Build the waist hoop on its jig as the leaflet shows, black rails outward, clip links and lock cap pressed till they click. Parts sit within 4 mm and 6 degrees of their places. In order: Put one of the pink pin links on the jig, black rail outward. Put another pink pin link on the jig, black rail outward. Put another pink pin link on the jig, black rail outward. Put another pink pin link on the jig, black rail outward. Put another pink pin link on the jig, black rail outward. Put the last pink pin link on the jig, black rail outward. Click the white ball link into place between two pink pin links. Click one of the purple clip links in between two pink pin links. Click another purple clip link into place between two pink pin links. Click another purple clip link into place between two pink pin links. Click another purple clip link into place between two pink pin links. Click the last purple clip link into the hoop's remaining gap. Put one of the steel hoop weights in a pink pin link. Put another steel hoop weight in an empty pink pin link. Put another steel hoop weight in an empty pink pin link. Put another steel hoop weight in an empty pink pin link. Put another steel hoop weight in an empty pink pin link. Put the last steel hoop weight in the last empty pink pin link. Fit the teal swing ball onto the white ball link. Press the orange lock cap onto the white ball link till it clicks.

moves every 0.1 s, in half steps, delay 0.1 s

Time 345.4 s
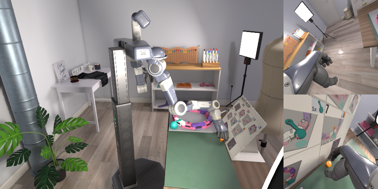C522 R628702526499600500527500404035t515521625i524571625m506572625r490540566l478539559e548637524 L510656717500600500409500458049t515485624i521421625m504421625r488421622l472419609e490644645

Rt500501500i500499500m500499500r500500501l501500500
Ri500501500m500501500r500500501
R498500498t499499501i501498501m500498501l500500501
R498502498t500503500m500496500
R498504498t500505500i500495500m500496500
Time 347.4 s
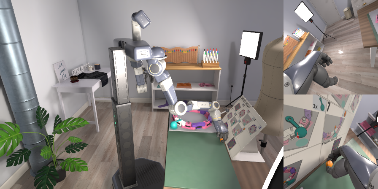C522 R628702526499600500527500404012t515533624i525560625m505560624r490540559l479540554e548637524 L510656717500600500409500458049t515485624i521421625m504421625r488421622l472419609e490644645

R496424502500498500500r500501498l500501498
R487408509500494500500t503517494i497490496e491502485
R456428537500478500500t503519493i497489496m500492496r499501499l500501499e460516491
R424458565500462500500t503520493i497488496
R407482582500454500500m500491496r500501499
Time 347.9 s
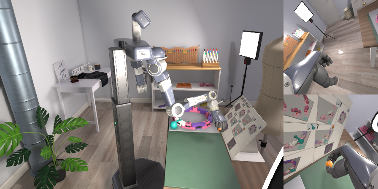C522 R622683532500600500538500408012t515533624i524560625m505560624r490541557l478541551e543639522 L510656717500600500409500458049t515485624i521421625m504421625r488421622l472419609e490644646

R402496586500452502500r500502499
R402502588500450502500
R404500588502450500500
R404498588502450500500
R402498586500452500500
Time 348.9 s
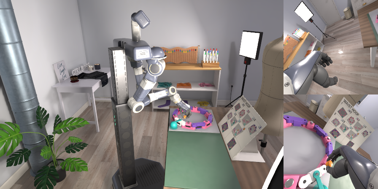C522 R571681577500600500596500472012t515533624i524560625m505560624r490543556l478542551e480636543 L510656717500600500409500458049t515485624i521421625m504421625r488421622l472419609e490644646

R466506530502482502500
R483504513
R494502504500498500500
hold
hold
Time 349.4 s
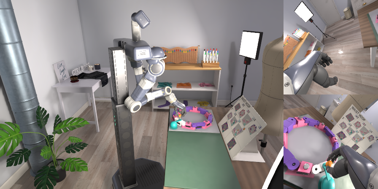C522 R565682583500600500599500483012t515533624i524560625m505560624r490543556l478542551e476634540 L510656717500600500409500458049t515485624i521421625m504421625r488421622l472419609e490644646

hold
hold
R500500496
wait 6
R498506498500500498500
R498512496500500496500
R498514496t502519493i498487495m500492497
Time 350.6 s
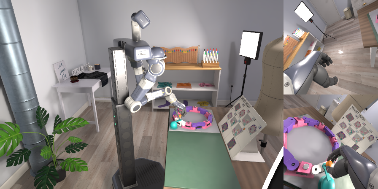C522 R565683583500600500598500483012t515533624i524560625m505560624r490543556l478542551e475634540 L510656717500600500409500458049t515485624i521421625m504421625r488421622l472419609e490644646

R498512498
R498512498
R500512498
R500508498
hold
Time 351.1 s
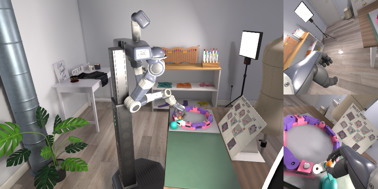C522 R565687583501600500598499483012t514533624i524560625m505560625r490543556l478542551e475633540 L510656717500600500409500458049t515485624i521421625m504421625r488421622l472419609e490644646

hold
R498502498t504522492i497486495m500490496
R498506498t504524491i497485494m500489495
R498510498t504524490
R498510498
R498514498t504525490
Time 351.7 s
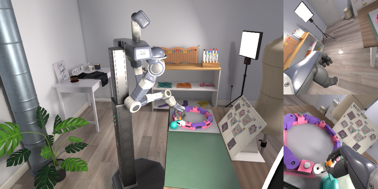C522 R565688582501600500598499483011t514533624i525559625m506560625r490543556l478542551e475633540 L510656717500600500409500458049t515485624i521421625m504421625r488421622l472419609e490644646

R498520498
R498518500500500500500
Ri496488496m500489495
hold
hold
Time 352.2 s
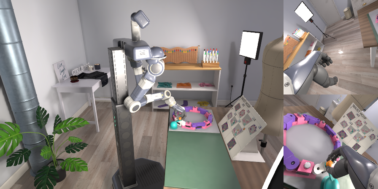C522 R565689582503600500598497483011t514533623i524559625m506560624r490543556l478542551e475633539 L510656717500600500409500458049t515485624i521421625m504421625r488421622l472419609e490644645

R498508498
R498500498
R498494498
R498490498
Rt503518494i498490496m500492496
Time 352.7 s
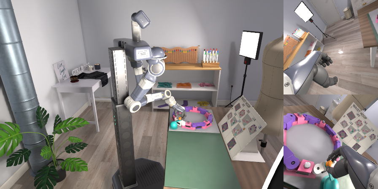C522 R565688582502600500598498483012t514533623i524560626m506560625r490543556l478542551e475633539 L510656717500600500409500458049t515485624i521421625m504421625r488421622l472419609e490645646

R500494498t503520493i498489496m500491496
Rt504523491i498487495m500490495
R500496498t504526489i498487495m500488494
hold
hold
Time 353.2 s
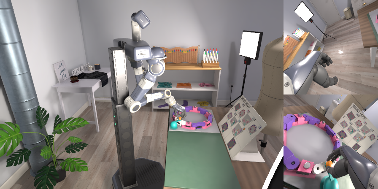C522 R565688583502600500598498483012t514533624i525559625m506560625r490543556l478542551e475633539 L510656717500600500409500458049t515485624i521421625m504421625r488421622l472419609e491644646

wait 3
R500502498t502513496i498493498m500494497
R500506498t500500499i500499500m500499500
R498506498t500498500i500501500m500502500
Rt500497500i500503500m500503500
Rt500497500i500504500m500504500
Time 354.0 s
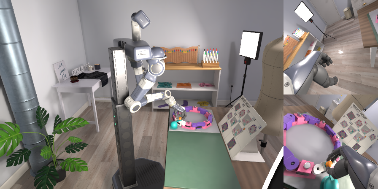C522 R566689582502600500598498483015t514531624i525561625m506561625r490543556l478542551e475633539 L510656717500600500409500458049t515485624i521421625m504421625r488421622l472419609e490644646

Rt500493500i500509500m500508500r500499502l500499501
R498498498t501494500i499508499m500508500r500500504l500499503
R498492498t501496501i499505500m500504501r500499504l500499503
R498476498r500498506l501498506
R500458494r500498505l501499504
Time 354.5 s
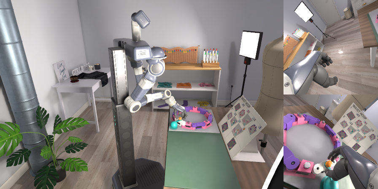C522 R565688583502600500598498483032t514524624i524570625m506570625r490542560l478540554e475633539 L510656717500600500409500458049t515485624i521421625m504421625r488421622l472419609e490644646

R503440478r500499504l500500503
R507430458r500500502l500500502
R512430435r500500502
R517432417
R518436411
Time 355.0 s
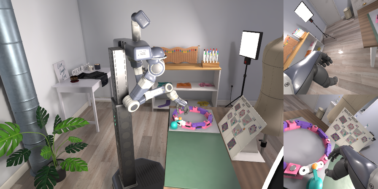C522 R568671572502600500598498483031t515523625i524570625m506570626r490540566l478539559e472632539 L510656717500600500409500458049t515485624i521421625m504421625r488421622l472419609e490644646

R518438411
R515444421
R514450433500500500500
R509464448
R506476464
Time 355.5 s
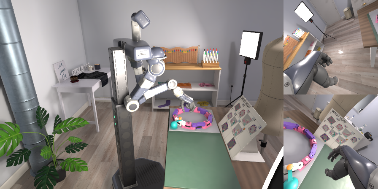C522 R572655551502600500598498483031t515523625i524570625m506570626r490540566l478539559e473632540 L510656717500600500409500458049t515485624i521421625m504421625r488421622l472419609e490644646

R503488480
R501496492
hold
hold
hold
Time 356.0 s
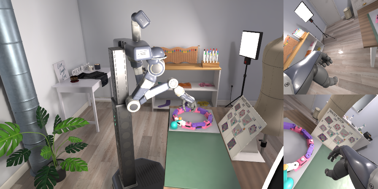C522 R573653548502600500598498483031t515523625i524570625m506570626r490540566l478539559e475634541 L510656717500600500409500458049t515485624i521421625m504421625r488421622l472419609e490644646

hold
hold
hold
hold
hold
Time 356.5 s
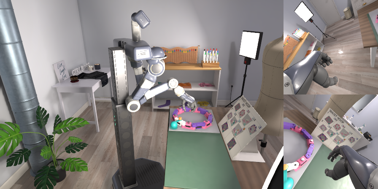C522 R573653548502600500598498483031t515523625i524570625m506570626r490540566l478539559e475634541 L510656717500600500409500458049t515485624i521421625m504421625r488421622l472419609e490644646

done
